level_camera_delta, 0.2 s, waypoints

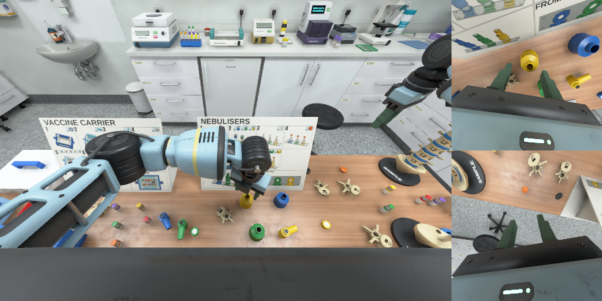R 524 329 397, -1 100 0, -91 0 -41, 43. L 73 498 226, 0 100 0, 87 0 -49, 59. Base. Head 0 50. Camera 592, 0 77 64, 100 0 0

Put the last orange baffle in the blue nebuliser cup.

R504542497500501500500 L506499498500501500500
